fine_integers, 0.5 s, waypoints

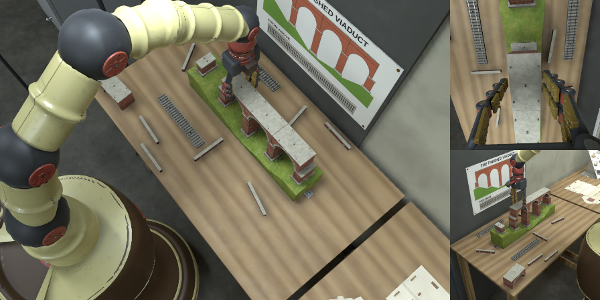R 641 61 204, 0 0 -100, 100 -1 0, 68. Base. Camera 223 -429 1298, 22 31 -93, 78 -63 -3
64101,6087,20401,22344,22067,-43,6779,0,0,0

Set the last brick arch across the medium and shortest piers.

63661,8385,24866,22238,22158,-37,7077,5,21,4
